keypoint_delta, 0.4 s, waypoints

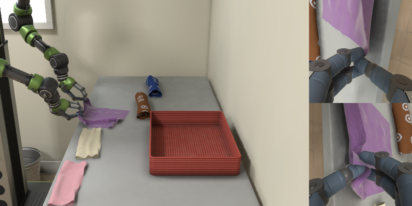R -359 739 1714, 66 53 53, 63 -78 -1, 0, tips 0 -3 140, 12 7 144, -12 7 144. L -372 739 1914, 75 65 -12, -66 76 1, 0, tips 0 0 144, 12 -3 147, -12 0 145. Base. Camera 1587, 0 37 93, 100 0 0

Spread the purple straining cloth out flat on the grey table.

R485514502500503497500504497t500516490i500485493m500484492 L485514499498504504498504504t500476484i500524487m500519489 B500500500
